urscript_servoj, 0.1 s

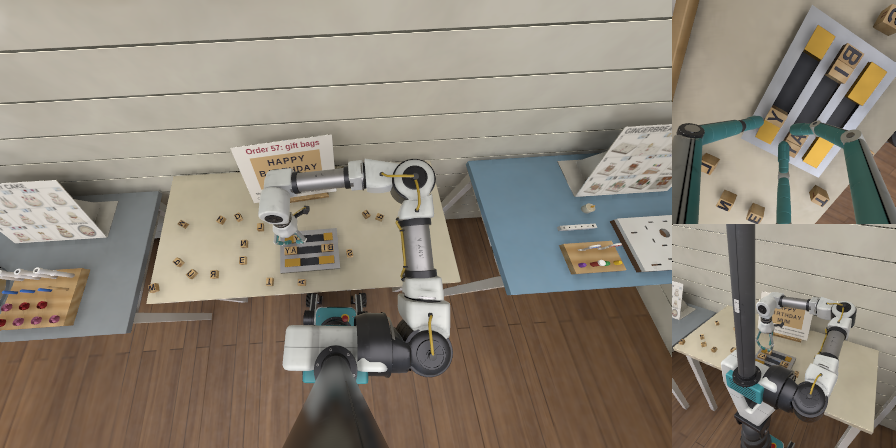R joints 111 2 -98 97 -75 81 87, 378 159 73, 0 1 -100, -100 -9 0, 33, tips 0 -37 199, 13 8 199, -13 7 200. Torso joints 282. Base. Camera 117 -11 921, 36 1 -93, 1 -100 -1
servoj([1.9405, 0.0401, -1.7102, 1.6875, -1.3135, 1.4184, 1.5147])
rq_move(208)
set_thumb([0.000, -0.037, 0.199])
set_index([0.013, 0.008, 0.199])
set_middle([-0.013, 0.007, 0.200])
set_torso([0.282])
set_base([0.000, 0.000, 0.0000])

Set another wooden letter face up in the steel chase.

servoj([1.9403, 0.0228, -1.7120, 1.6718, -1.3119, 1.4217, 1.5151])
set_thumb([0.000, -0.038, 0.199])
set_index([0.014, 0.007, 0.199])
set_middle([-0.014, 0.007, 0.200])
set_base([-0.007, 0.026, -0.0017])
